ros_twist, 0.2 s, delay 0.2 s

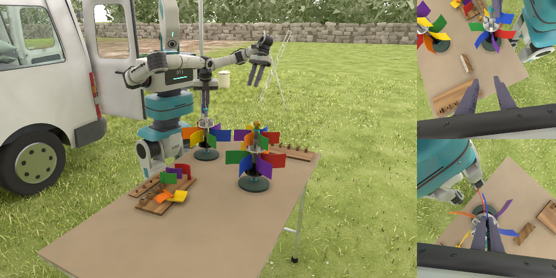R 300 48 1055, -12 12 -99, 68 73 0, 5. L 399 341 1159, -3 -42 -91, -100 5 1, 38. Base. Camera 1439 -1085 1527, -65 66 -38, 71 70 -1

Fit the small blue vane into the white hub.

right_twist: {linear: {x: -0.003, y: 0.003, z: -0.011}, angular: {x: 0.00, y: 0.00, z: 0.00}}
right_gripper: {position: 0.000}
left_twist: {linear: {x: 0.000, y: 0.000, z: 0.000}, angular: {x: 0.00, y: 0.00, z: 0.00}}
left_gripper: {position: 0.038}
cmd_vel: {linear: {x: 0.000, y: 0.000}, angular: {z: 0.00}}
